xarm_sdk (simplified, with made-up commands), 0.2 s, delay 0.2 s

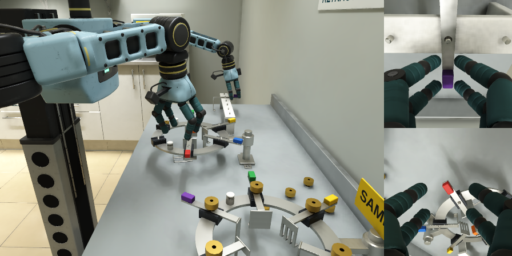R 362 -260 198, 8 13 -99, -86 52 0, 49, tips 19 -32 131, 19 33 131, -19 32 131, -19 -32 131. L 579 396 93, 25 0 -97, 1 100 0, 15, tips 19 15 131, 19 -16 131, -19 -16 131, -19 16 131. Base. Camera 408 -861 452, -3 92 -39, 100 3 0
right.set_servo_cartesian([362.5, -259.8, 198.3, -180.0, 8.6, -121.2])
right.set_gripper_position(373)
right.move_thumb(19.1, -32.4, 131.4)
right.move_index(18.6, 32.8, 130.9)
right.move_middle(-18.6, 32.2, 131.3)
right.move_ring(-18.6, -32.2, 130.9)
left.set_servo_cartesian([578.9, 396.0, 93.2, 179.9, 14.3, 179.6])
left.set_gripper_position(114)
left.move_thumb(18.5, 15.0, 131.3)
left.move_index(18.6, -16.1, 131.1)
left.move_middle(-18.6, -16.3, 130.9)
left.move_ring(-18.6, 16.4, 131.1)
base.move(0.0, 0.0, 0.0)

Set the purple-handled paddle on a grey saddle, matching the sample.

right.set_servo_cartesian([362.4, -260.0, 198.2, -180.0, 8.6, -121.2])
right.move_thumb(19.1, -32.9, 130.9)
right.move_index(18.6, 32.5, 131.0)
right.move_middle(-18.6, 31.8, 130.9)
right.move_ring(-18.6, -32.5, 131.0)
left.set_servo_cartesian([579.6, 396.3, 91.3, 179.9, 14.3, 179.6])
left.set_gripper_position(0)
left.move_thumb(18.5, 8.4, 130.2)
left.move_index(18.6, -9.2, 129.4)
left.move_middle(-18.6, -7.6, 129.1)
left.move_ring(-18.6, 7.2, 129.2)
base.move(0.1, -0.1, 0.0)
